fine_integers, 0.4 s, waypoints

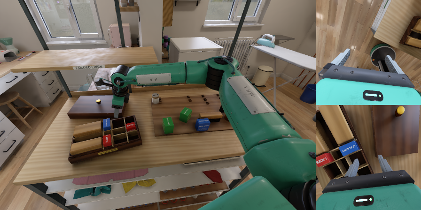R 676 -33 99, 20 24 -95, 94 -32 12, 61. L 513 439 267, 0 0 -100, 0 -100 0, 110. Base. Head -23 39. Camera 135 -31 542, 71 -30 -63, -38 -92 0
67627,-3286,9897,-24414,-17877,-4708,6123,51268,43941,26704,31385,4,-34,11000,0,0,0,-3948,6823

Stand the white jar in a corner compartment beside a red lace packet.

71495,-17592,8989,-24265,-14070,-9731,6120,51266,43869,26753,31403,3,-16,11000,-1,-2,-4,-3941,6824
